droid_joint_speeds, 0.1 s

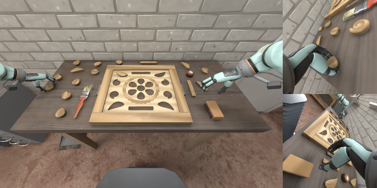R joints 50 88 -31 104 144 -84 -28, 469 -309 109, 0 -1 -100, 22 98 0, 55, tips 13 6 105, 17 73 105, 3 73 105. L joints 47 71 -21 55 125 -82 -31, 575 524 15, 0 0 -100, -80 59 0, 38, tips 13 -11 104, 18 -61 105, 3 -61 105. Torso joints 182. Base. Head 0 40. Camera 183 0 452, 62 0 -79, 0 -100 0

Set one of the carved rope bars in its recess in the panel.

[0.02, -0.02, -0.01, -0.02, -0.01, -0.01, 0.01, 0.38, 0.000, 0.042, 0.000, 0.000, -0.029, -0.003, 0.000, -0.025, 0.000, 0.02, 0.02, 0.00, 0.03, 0.01, -0.02, 0.04, 0.74, 0.004, -0.025, -0.006, 0.000, 0.000, 0.000, 0.000, 0.010, -0.003, 0.000, 0.000, 0.000, 0.00, 0.00, 0.00]
